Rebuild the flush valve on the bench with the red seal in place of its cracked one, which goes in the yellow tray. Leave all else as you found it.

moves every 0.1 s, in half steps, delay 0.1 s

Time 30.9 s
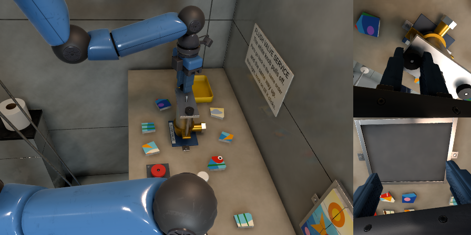C543 R508632294500600500471500596094e432596303 L516639435500600500558500418026e440591414

L500500500500402500500
L500500500500394500500
L500500500500392500500
L502498499500392500500
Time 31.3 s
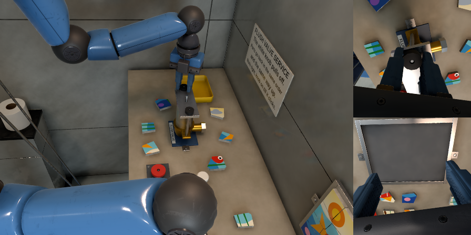C543 R508632294500600500471500596094e432596303 L516639435500600500598500478026e440591414

L502498499500392500500
L502498499500392500500
L502498499500390500500
L502498499500392500500
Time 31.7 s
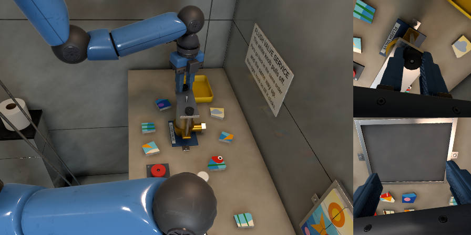C543 R508632294500600500471500596094e432596303 L516639435500600500582500558026e440591414

L502498499500392500500
L502498499500392500500
L502498499500392500500
L502498499500390500500
